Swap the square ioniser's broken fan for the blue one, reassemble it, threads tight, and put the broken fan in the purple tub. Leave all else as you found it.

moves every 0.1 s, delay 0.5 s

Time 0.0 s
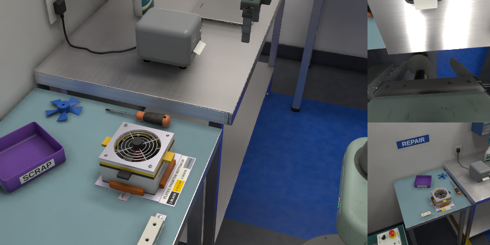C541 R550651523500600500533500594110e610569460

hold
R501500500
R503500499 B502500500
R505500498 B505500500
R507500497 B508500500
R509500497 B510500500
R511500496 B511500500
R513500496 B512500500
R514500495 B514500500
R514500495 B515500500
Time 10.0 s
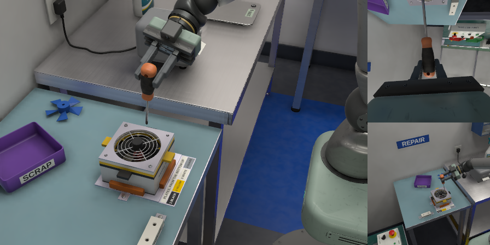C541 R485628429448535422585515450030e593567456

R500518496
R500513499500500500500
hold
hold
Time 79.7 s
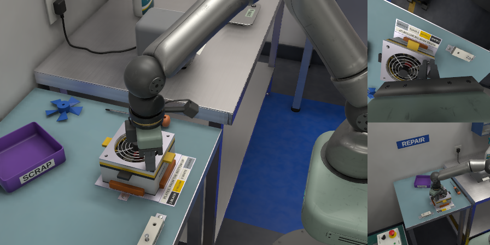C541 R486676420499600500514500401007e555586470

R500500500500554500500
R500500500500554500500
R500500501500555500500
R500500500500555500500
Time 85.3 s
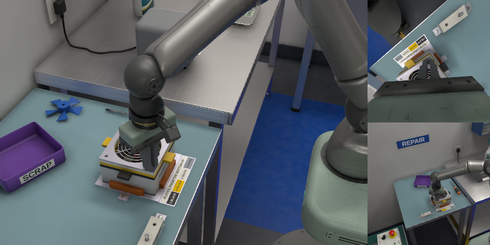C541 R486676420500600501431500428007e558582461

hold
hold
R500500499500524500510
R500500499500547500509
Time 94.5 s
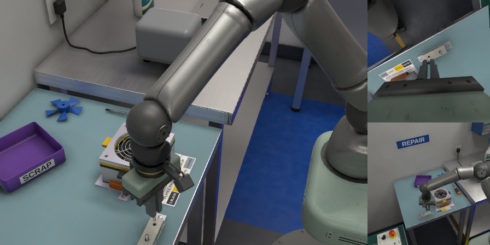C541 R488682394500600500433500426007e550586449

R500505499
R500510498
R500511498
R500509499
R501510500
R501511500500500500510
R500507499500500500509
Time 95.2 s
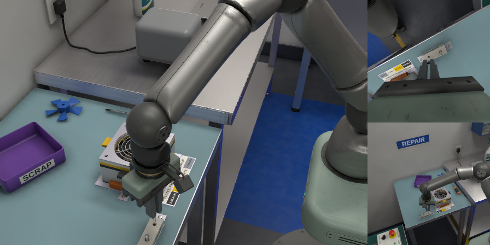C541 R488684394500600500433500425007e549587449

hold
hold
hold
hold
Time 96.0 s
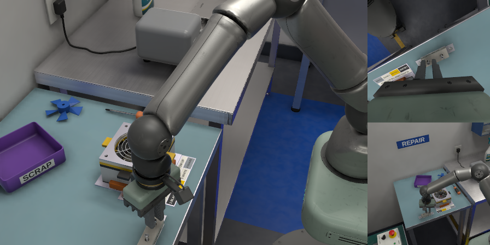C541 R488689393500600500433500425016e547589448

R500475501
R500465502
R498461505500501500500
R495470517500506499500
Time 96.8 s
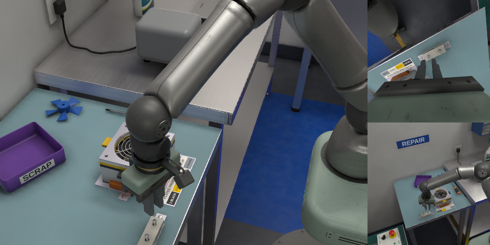C541 R488677394499600500433500426016e551586449

R489500545500517500500
R489500544500517500500
R489500542500516500500
R491500535500513500500
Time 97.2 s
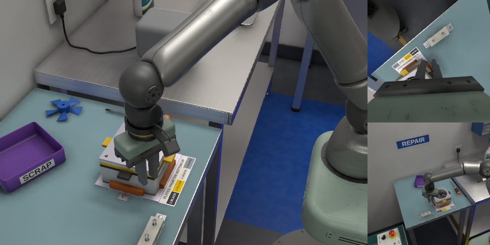C541 R485670408500600500421500439019e556582453

R494500526500513500500
R497500514500528500500
R499500505501545500500
R500500499501552500500
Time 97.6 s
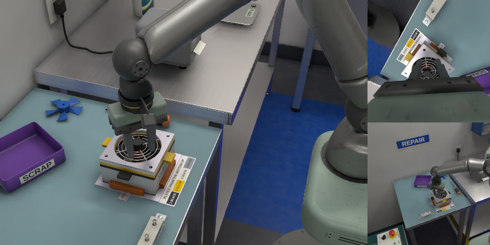C541 R479670430500600500406500465037e559581461

R500500499500554500500
R500500500500555500500
R500500500500555500500
R500500500500554500500
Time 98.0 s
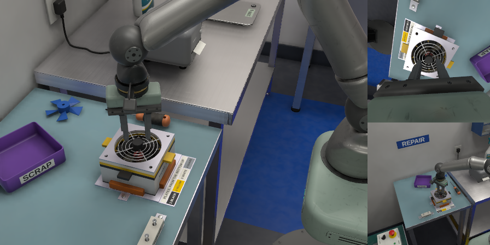C541 R478670437500600500400500497037e559581462

R500500500500554500500
R500500500500555500500
R500500500500555500500
R500500500500554500500
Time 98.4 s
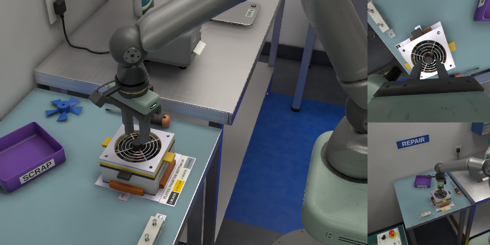C541 R478670437500600500431500572037e560580456

R500500499500554500500
R500500500500554500500
R500500500500554500500
R500500500500555500500e500500494
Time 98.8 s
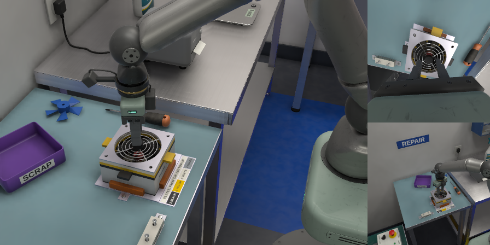C541 R478670437500600500517500598037e561579450

R500500500500555500500
R500500501500554500500
R500500499500550500500
R500500500500532500500
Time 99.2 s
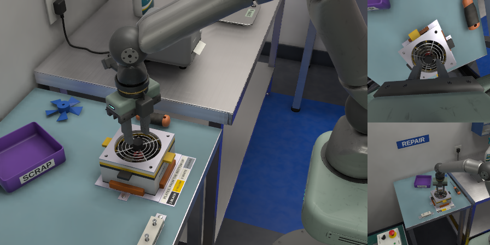C541 R478670437500600500584500554037e561579445

hold
hold
hold
R500500500500500500500
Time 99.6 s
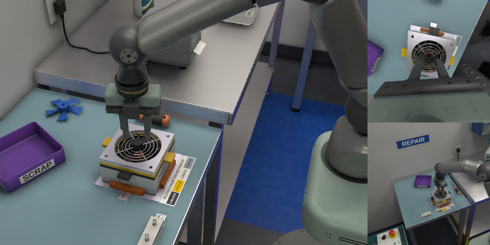C541 R478670437500600500597500476037e562579442

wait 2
R500507500
R500514499
R500515499
R500511500
R500505500
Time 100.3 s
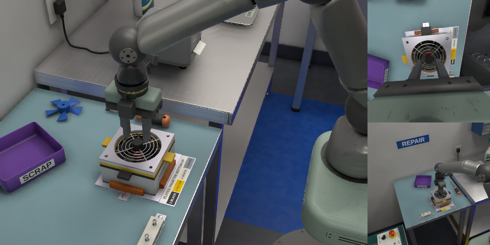C541 R478670437500600500594500467037e562579442

hold
hold
R500500500500500500463
hold
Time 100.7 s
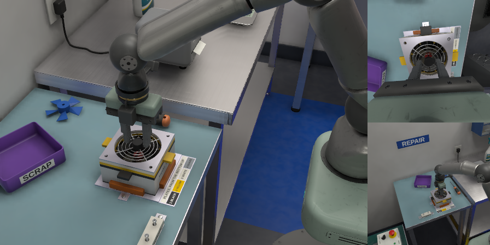C541 R478675437500600500594500467037e560580441

hold
hold
hold
hold
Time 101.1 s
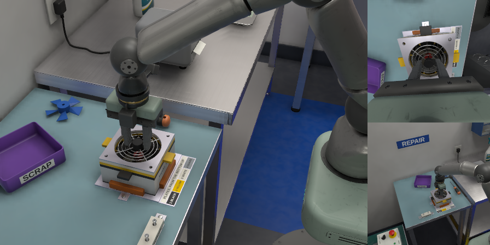C541 R478676437500600500594500467037e560580441

R500497500
R500493499
R497488491
R494486480
R490491466
R486497456
R485500451
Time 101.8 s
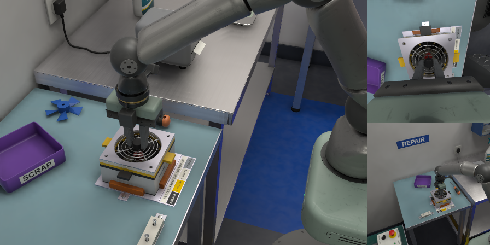C541 R478675437500600500594500467023e560580441

R485500451
R485501452
R486504453
R488513461
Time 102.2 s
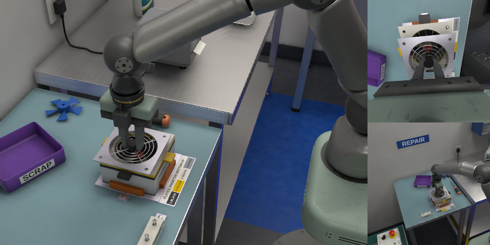C541 R474671426500600500594500467023e557582436

R491523471
R495531484
R498535494
R500534499
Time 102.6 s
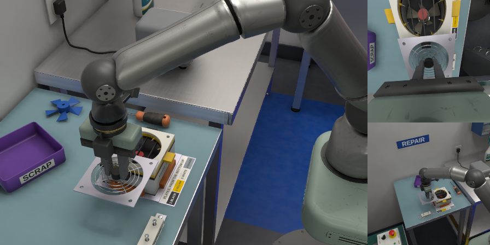C541 R468671407500600500594500467023e552588429

R500528500
R500515500
hold
hold
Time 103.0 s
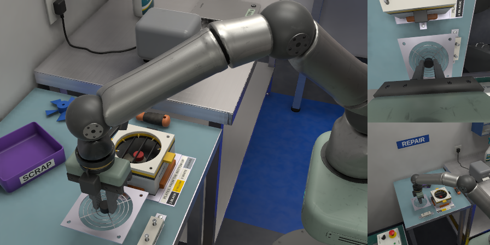C541 R464681394500600500594500467023e546596422

hold
hold
hold
hold
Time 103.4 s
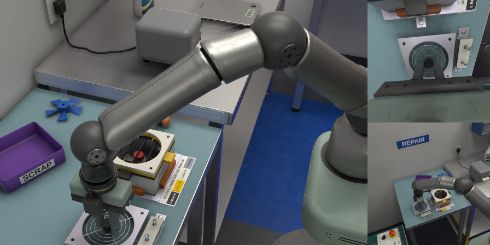C541 R464693393500600500594500467023e543599421

hold
R500504500
R500509500
R501509500
R501506500500500500513
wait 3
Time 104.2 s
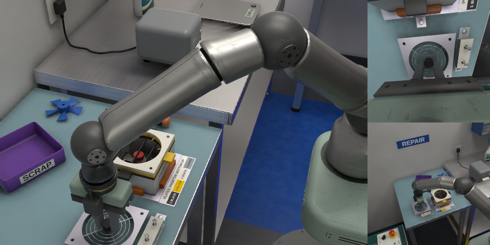C541 R464693394500600500594500467023e543600420

hold
hold
R500488500
R500474501
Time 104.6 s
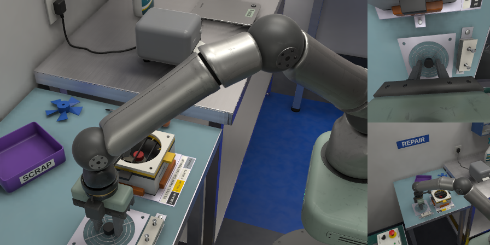C541 R464696393500600500594500467036e542600420

R501463502
R501459505
R505461517
R509471530
R512484540
R514494544500500500481
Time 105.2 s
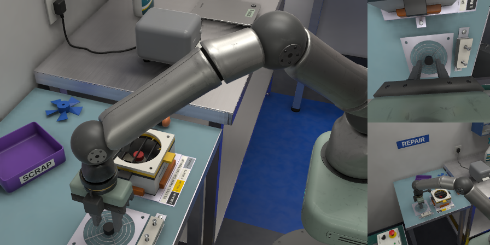C541 R464690394500600500594500467036e544598421

R514498546
R514500545
R513501544
R513500542
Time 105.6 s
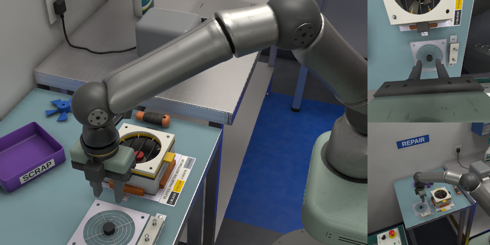C541 R466674401500600500594500467036e550591426

R511500535
R507500525
R503500513
hold
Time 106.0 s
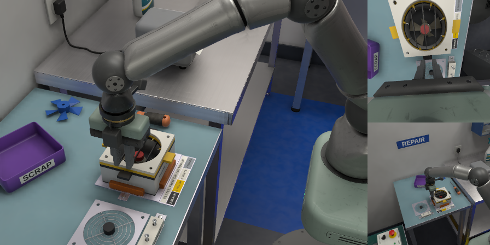C541 R473673423500600500594500467017e558582436

R500500500
R500500500
hold
hold
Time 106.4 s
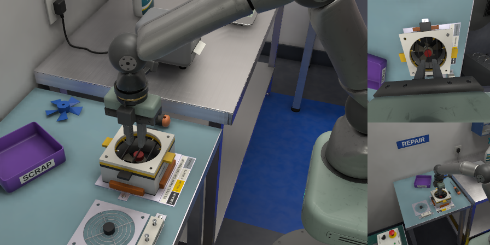C541 R477673436500600500594500467017e561579440

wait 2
R500508500
R500516500
R500519500
R500517500
R500514500
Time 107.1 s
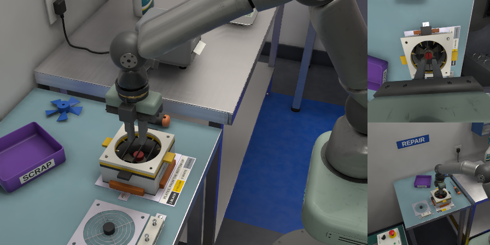C541 R478673437500600500594500467017e561579441

R500509500
R500504500
hold
hold
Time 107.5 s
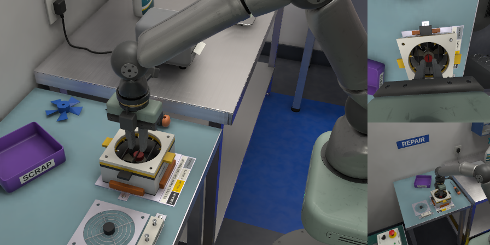C541 R478679437500600500594500467017e559580440

R500500500500500500483
hold
hold
hold
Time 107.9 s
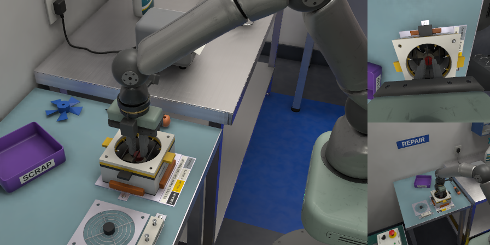C541 R478683437500600500594500467017e557582440

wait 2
R500497500
R500494500
R500488500
R500483500
R500480500
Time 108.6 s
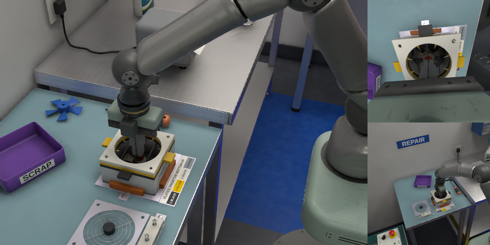C541 R478683437500600500594500467001e557582440

R500481500
R500488500
R500496500
hold
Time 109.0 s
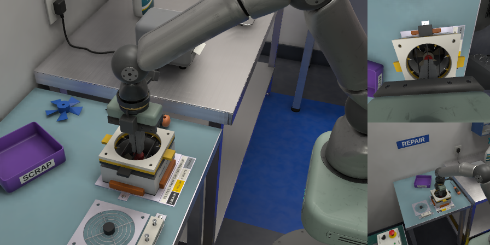C541 R478679437500600500594500467001e558581440

hold
hold
hold
hold
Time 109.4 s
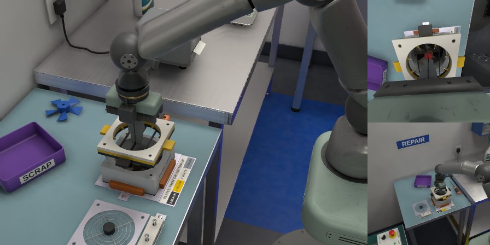C541 R478673437500600500594500467001e561579441

R505495507
R512492516
R520494527
R525498534
R528499539
R530499541
R531499541
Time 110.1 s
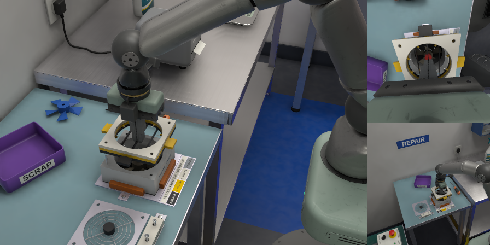C541 R480672440500600500594500467001e563578442

R531500541
R530500541
R530499541
R530499541
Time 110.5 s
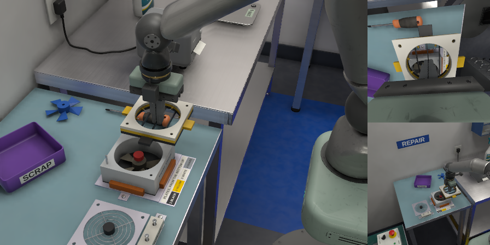C541 R490672455500600500594500467001e570574446

R530500541
R530500541
R530501540
R524510532
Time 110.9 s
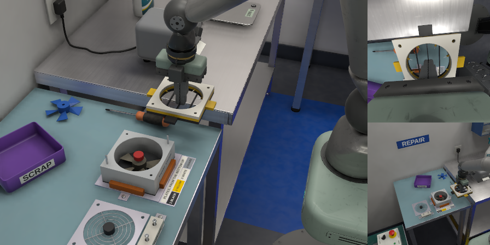C541 R506672475500600500594500467001e582569452

R516520521
R508522511
R503520504
R500515500
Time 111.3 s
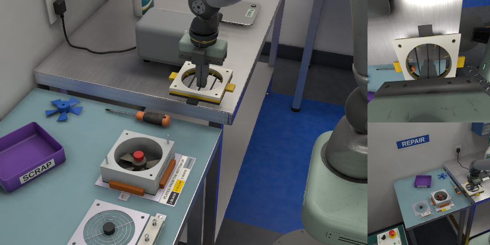C541 R519672493499600500594500467001e588568456

R499512499500500500517
R499506500
hold
hold
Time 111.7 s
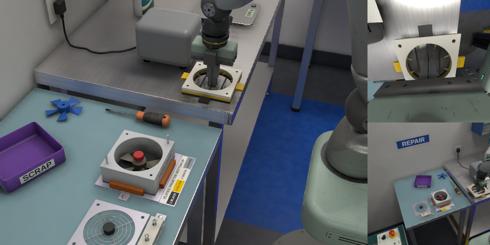C541 R524680499500600500594500467001e586569458

hold
hold
R500486500
R499473498500501500500
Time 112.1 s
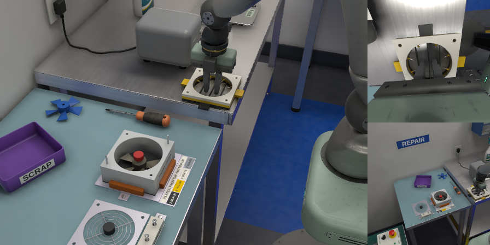C541 R523684499500600500594500467018e582570459

R492472488500504500500
R483478476500508499500
R475487467500511499500
R471496461500513500517
R470501459500513500500
R470500458500514500500
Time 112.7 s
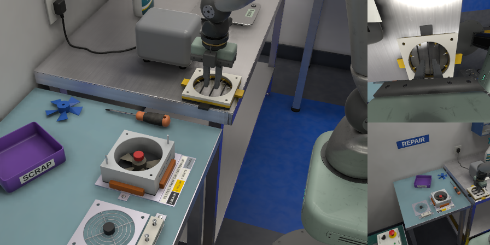C541 R523677498499600500594501465018e587568457

R470500459500514500500
R469500458500513501500
R470500459500514501500
R470500459500514500500
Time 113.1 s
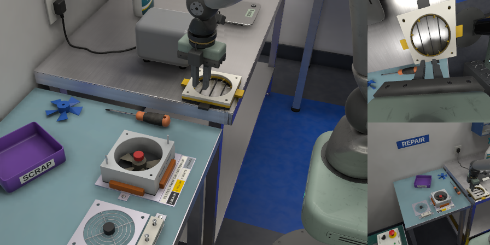C541 R513672486500600500588500452018e585568454

R469501459499514500500
R470501459499514500500
R470503460500514501500
R473507463500514501500
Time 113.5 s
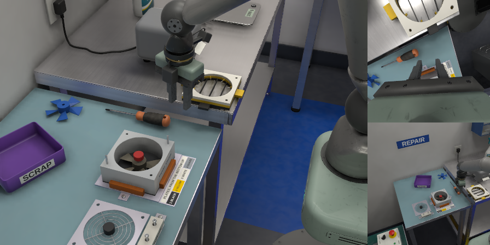C541 R498672465500600500574500433035e575572448

R481515475500512500500
R491521488500510500500
R497515495
R500505499
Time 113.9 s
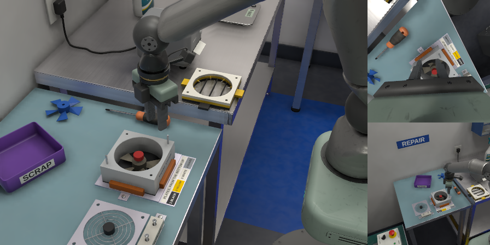C541 R485672447500600500558500418035e565577441

hold
hold
hold
hold
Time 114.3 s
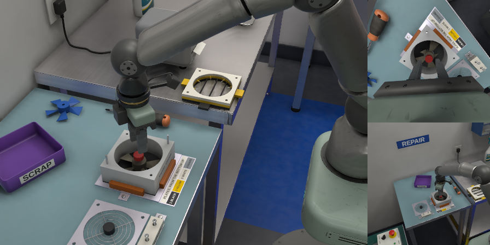C541 R478679437501600500543500410035e559581437

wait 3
R499508501500501500500
R499516501
R500517501500500500500
R500512500
R500506500
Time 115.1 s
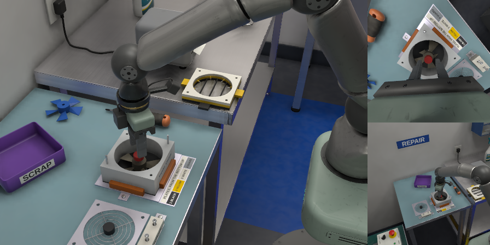C541 R478680437500600500543500410035e559581437

hold
hold
R500500500500500500465
hold
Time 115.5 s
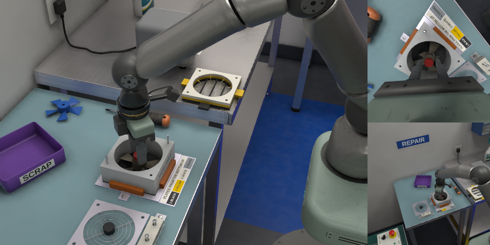C541 R477685437500600500543500410035e557583436

hold
hold
hold
hold
R500500500500477500500
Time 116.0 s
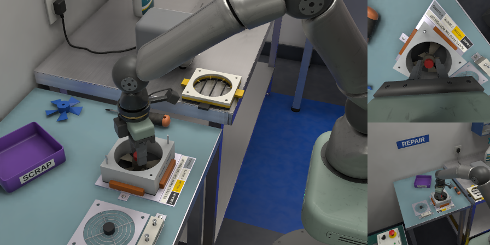C541 R477686437500600500543500410030e556583436

R500500500500454500500
R500500500500445500500
R500500499500445500500e499499517
R500500499500445500500
R500500499500445500500
R500500499500446500500
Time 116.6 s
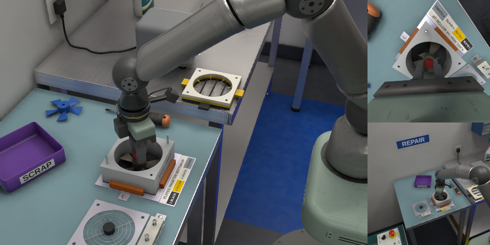C541 R477686438500600500554500416022e556583437

R500500499500446500500
R500500499500445500500
R500500499500445500500
R500500499500446500500
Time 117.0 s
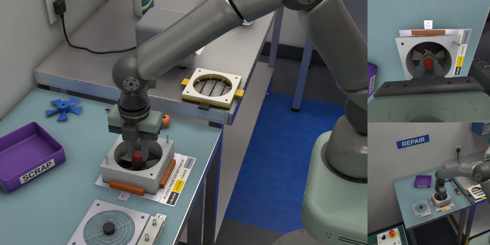C541 R477686438500600500600500495022e555583446

R500500499500446500500
R500500499500446500500
R500500499500445500500
R500500499500445500500
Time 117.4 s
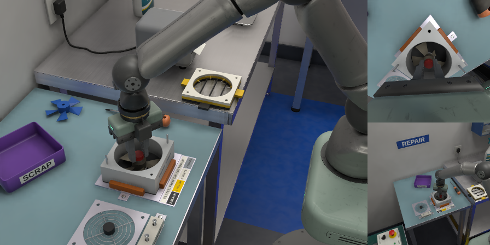C541 R477686438500600500578500563022e555583450

R500500499500445500500e497505518
R500500499500446500500
R500500500500446500500
R500500500500445500500
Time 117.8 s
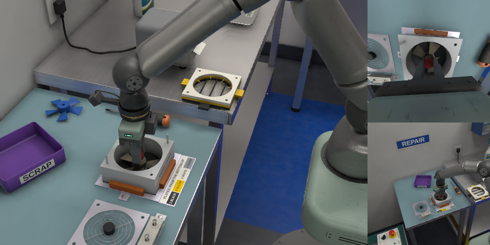C541 R477686438500600500507500600022e554584456

R500500500500446500500
R500500500500446500500
R500500500500445500500
R500500500500446500500
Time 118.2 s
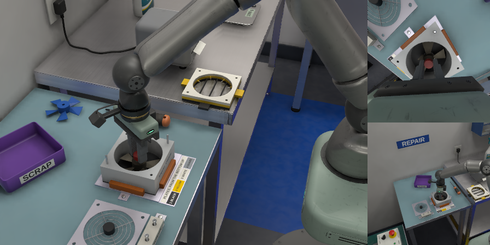C541 R477686437500600500430500572022e553585463

R500500500500446500500
R500500500500446500500e495511520
R500500500500445500500
R500500500500445500500
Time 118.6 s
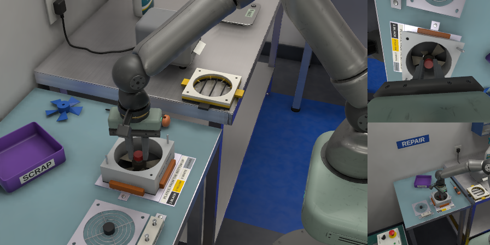C541 R477686437500600500401500486022e552589471

R500500499500449500500
R500500499500469500500
R500500499500490500500
hold
